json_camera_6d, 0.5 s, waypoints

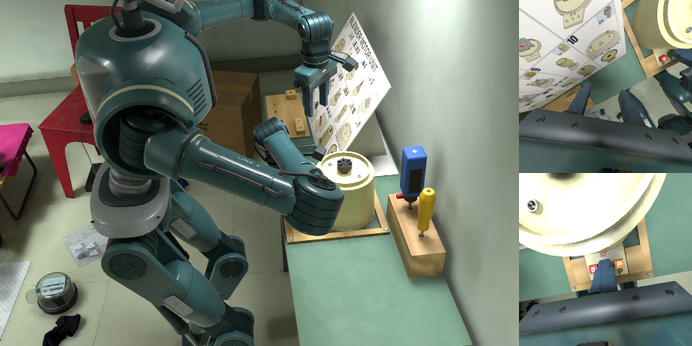R 102 66 1311, 37 71 60, 7 62 -78, 0. L 141 -166 1383, 8 77 63, -66 51 -55, 50. Base. Camera 1734, -7 -77 -63
{"right": {"position": [0.102, 0.066, 1.311], "rotation": [0.925, -0.333, -0.183, 0.069, 0.622, -0.780], "gripper": 0.000}, "left": {"position": [0.141, -0.166, 1.383], "rotation": [0.749, 0.374, -0.547, -0.658, 0.514, -0.550], "gripper": 0.050}, "base": [0.000, 0.000, 0.000]}

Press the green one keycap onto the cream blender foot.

{"right": {"position": [0.098, 0.010, 1.240], "rotation": [0.941, -0.297, -0.164, 0.062, 0.625, -0.778], "gripper": 0.040}, "left": {"position": [0.141, -0.165, 1.384], "rotation": [0.749, 0.374, -0.547, -0.658, 0.514, -0.550], "gripper": 0.050}, "base": [0.000, 0.000, 0.000]}
